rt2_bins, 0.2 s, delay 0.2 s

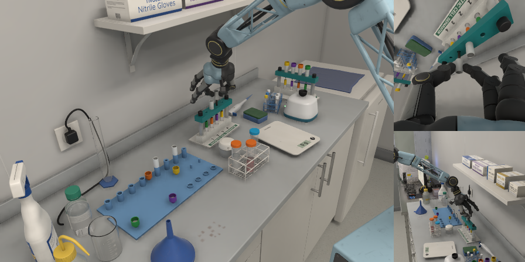R 883 52 1087, 46 -21 -86, 47 88 3, 12, tips 0 -19 175, 30 95 176, 0 16 178, -30 94 176. Base. Camera -106 710 1592, 76 -43 -50, -52 -85 -5

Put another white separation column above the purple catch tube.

0 128 128 120 128 128 128 255 128 128 128 128 128 128 128 128 128 128 128 128 128 128 128
